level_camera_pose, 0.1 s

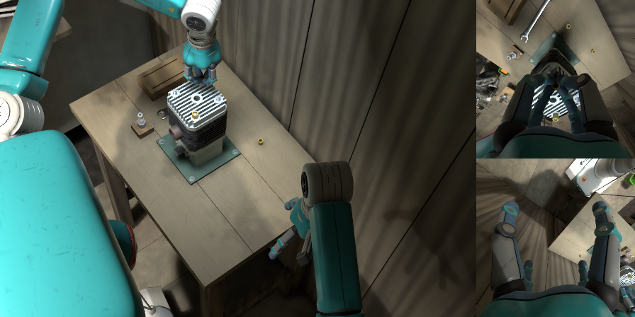R 170 1081 463, 0 100 0, -45 0 89, 126, tips 0 -73 123, 72 0 123, 0 72 123, -72 0 123. L -37 1163 890, 0 100 0, 79 0 61, 8, tips 0 11 121, 11 0 122, 0 -11 122, -11 0 122. Base. Camera 1399, 3 86 50, 100 -4 0
R543770366500600500455500589126t500500500i500500500m500500500r500500500 L491791473500600500579500561008t500500500i500500500m500500500r500500500 B500500500

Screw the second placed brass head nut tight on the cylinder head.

R542770366 L491790472500600500599500513000t500490495i485500491m500517489r517500490
